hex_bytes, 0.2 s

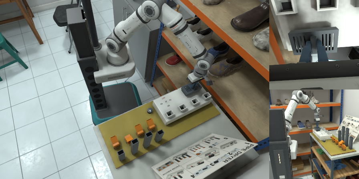R 375 915 612, 0 100 0, -89 0 -46, 13. Base. Camera 1044, 2 84 53, 100 -2 0

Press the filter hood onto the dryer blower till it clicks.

8017FD866800800800FFF800800800
